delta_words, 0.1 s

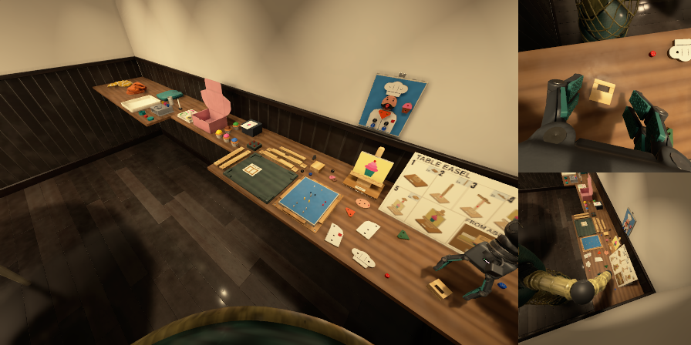R 625 663 240, -32 94 -12, -36 -1 93, 78. Base. Camera 747, 0 65 76, 100 0 0

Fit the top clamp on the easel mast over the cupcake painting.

R left 1 down 12 near 1 B500500500
